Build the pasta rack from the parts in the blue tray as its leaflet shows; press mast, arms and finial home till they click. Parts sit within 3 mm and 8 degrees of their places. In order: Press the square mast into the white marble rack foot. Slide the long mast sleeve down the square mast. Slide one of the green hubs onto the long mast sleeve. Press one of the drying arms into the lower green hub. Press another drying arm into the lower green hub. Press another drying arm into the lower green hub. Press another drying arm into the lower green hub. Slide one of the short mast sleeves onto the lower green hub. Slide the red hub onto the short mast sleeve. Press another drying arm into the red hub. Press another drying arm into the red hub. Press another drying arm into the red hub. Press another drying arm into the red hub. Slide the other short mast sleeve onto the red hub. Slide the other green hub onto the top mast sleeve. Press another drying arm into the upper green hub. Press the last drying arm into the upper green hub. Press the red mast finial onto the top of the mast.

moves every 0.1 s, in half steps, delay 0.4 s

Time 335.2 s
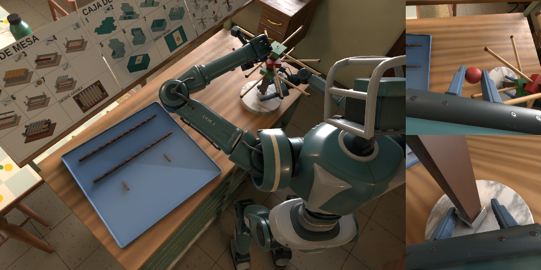C557 R584766485415553493492500600067e673724429 L542693460473582551589500546030e494665397

L604468563498556500500
L585482554498548500500
L561496541500536498500
L533516527500522498500
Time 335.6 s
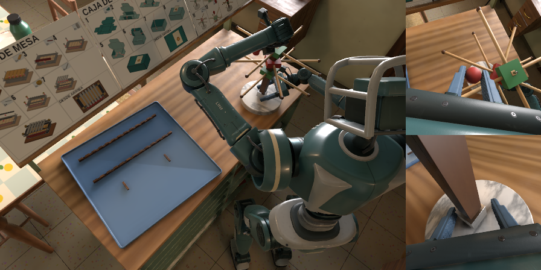C557 R584766485415553493492500600067e673724429 L565685475489581557598500520030e508660410

L513530517500510500500
L502526509500504500500
hold
hold
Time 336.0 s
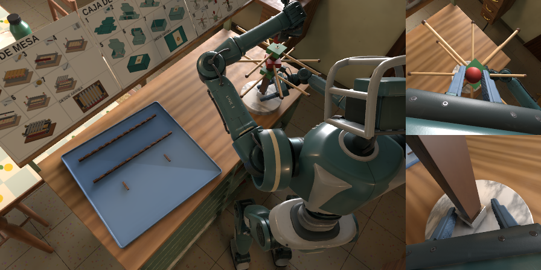C557 R584766485415553493492500600067e673724429 L584680485508582557599500486030e519659417

hold
hold
hold
L498506508
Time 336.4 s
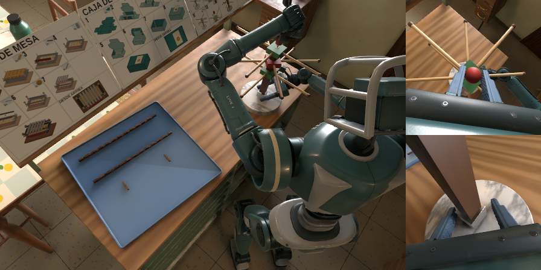C557 R584766485415553493492500600067e673724429 L586683486511582557598500482030e519661418

L498508510
hold
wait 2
L499506506
L499510506
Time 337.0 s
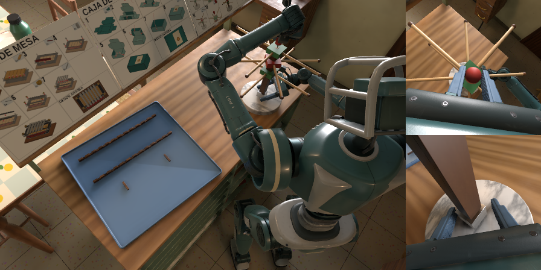C557 R584766485415553493492500600067e673724429 L585684486511582557598500482030e519662418

L499514506
L499516506
L499516506
L499516506
L499516506
L499516506
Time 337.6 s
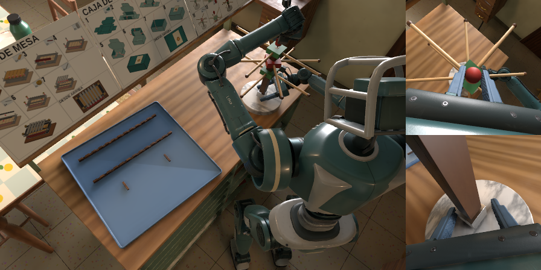C557 R584766485415553493492500600067e673724429 L586685486511582557598500482030e519662418

L499516506
L499516506
L499518506
L499522506
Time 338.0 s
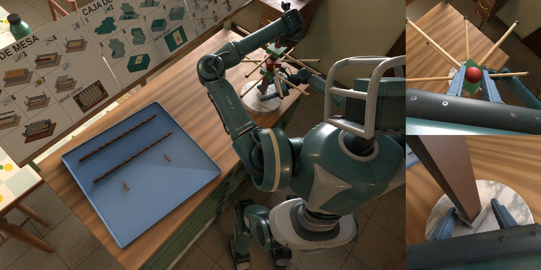C557 R584766485415553493492500600067e673724429 L586687486511582557598500482030e519663418

L499528506
L498506508498500500500
L498504508496500501500
hold
